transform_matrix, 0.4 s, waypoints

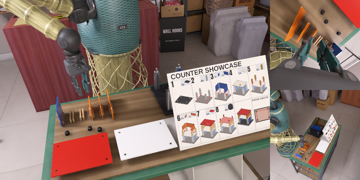R 599 -349 951, 0 1 -100, 18 -98 -1, 24. Camera 1474 -425 1491, -78 29 -56, 39 92 -8
matrix: 0.984 0.180 -0.004 0.599 0.180 -0.984 0.014 -0.349 -0.001 -0.014 -1.000 0.951; gripper: 0.024

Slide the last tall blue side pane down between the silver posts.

matrix: 0.986 -0.165 -0.002 0.556 -0.165 -0.986 0.003 -0.471 -0.003 -0.003 -1.000 0.921
